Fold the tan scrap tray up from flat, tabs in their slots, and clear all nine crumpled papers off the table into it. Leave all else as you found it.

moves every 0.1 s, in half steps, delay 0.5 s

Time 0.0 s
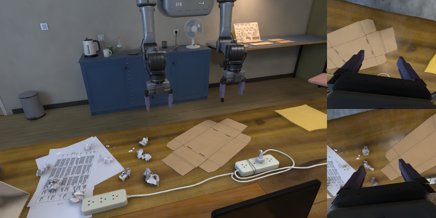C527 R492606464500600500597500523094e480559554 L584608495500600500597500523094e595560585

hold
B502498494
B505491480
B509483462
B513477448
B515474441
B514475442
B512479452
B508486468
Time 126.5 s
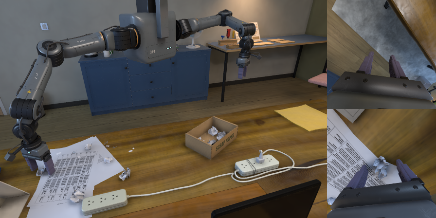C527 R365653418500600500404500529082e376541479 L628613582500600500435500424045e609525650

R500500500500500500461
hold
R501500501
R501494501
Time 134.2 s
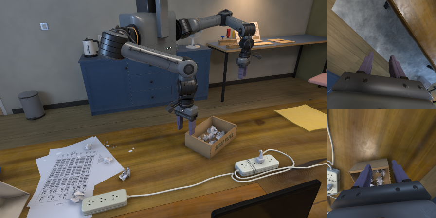C527 R518629447500600500430500571057e451530447 L628613582500600500435500424045e609525650

R412518444
R412516444
R414516446
R414520446500502500500
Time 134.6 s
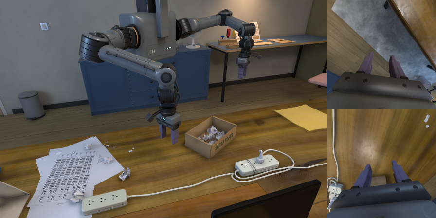C527 R499632435500600500430500571057e433532447 L628613582500600500435500424045e609525650

R415524447
R420528450
R431532457
R452526471
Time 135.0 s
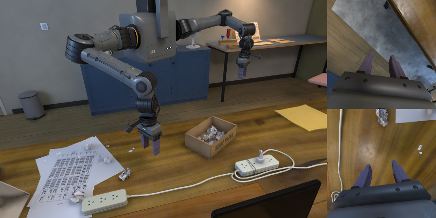C527 R480636423500600500430500572057e419533450 L628613582500600500435500424045e609525650

R481512488
hold
hold
hold
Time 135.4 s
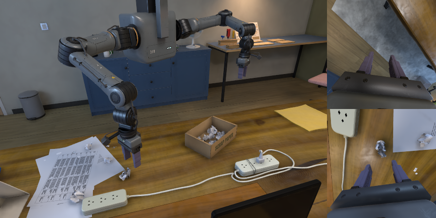C527 R461641411501600500431500572057e411536452 L628613582500600500435500424045e609525650

R500518497500502500521
R499536496
R500542497
R500538497
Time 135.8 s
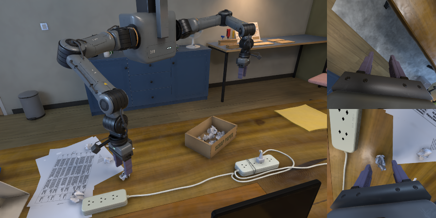C527 R455644407501600500431500572057e410537453 L628613582500600500435500424045e609525650

R499522499
R499506499
hold
hold
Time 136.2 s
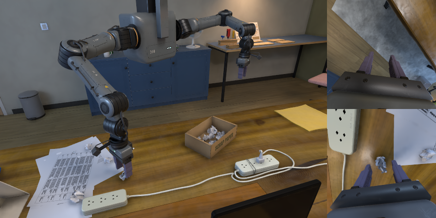C527 R455648407500600500432500573057e412539452 L628613582500600500435500424045e609525650

hold
hold
R500500500500500500460
R500500500500500500460
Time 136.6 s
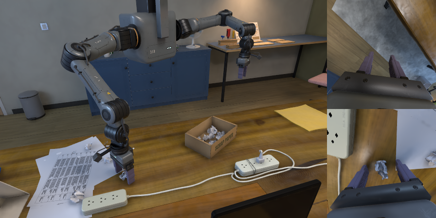C527 R455653407501600500431500573078e414541452 L628613582500600500435500424045e609525650

R500500500500500500460
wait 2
R500500500500500500460
R500500500500500500460
R500500500500500500466
hold
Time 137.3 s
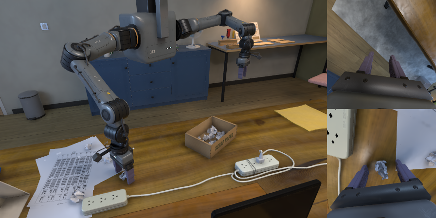C527 R455653407501600500432500573070e414541452 L628613582500600500435500424045e609525650

hold
R500500503
R500488503
R503466503500498500500
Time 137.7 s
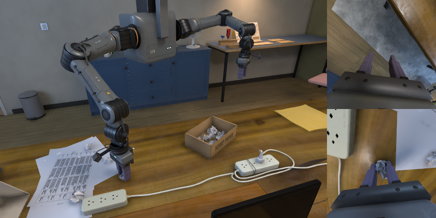C527 R455652406501600500432500573026e414541452 L628613582500600500435500424045e609525650

R510440502500496500500
R530436513500490500500
R562452530501482501500
R588470542501474501500
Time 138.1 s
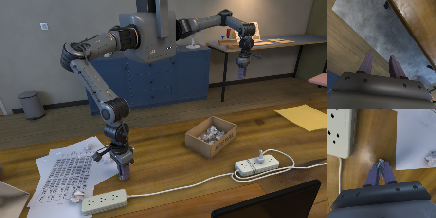C527 R455652407500600500431500573019e414541452 L628613582500600500435500424045e609525650

R597480545500472500500
R597482545500472500500
R595484546500472500500e560484483
R595484546500472500500
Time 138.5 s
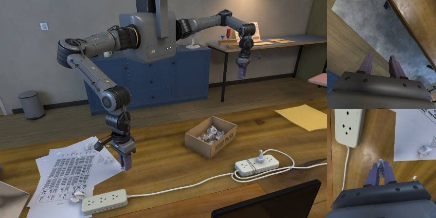C527 R458642408501600500429501570019e410537453 L628613582500600500435500424045e609525650

R597482545500470500500
R595484546501470499500
R594484545501472499500
R594486545500472500500
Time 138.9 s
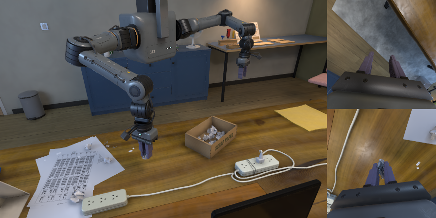C527 R480636419500600500415500552019e420535450 L628613582500600500435500424045e609525650

R595486546500472500500e582486502
R592486546500472500500
R591488544500472500500
R590494546500472500500
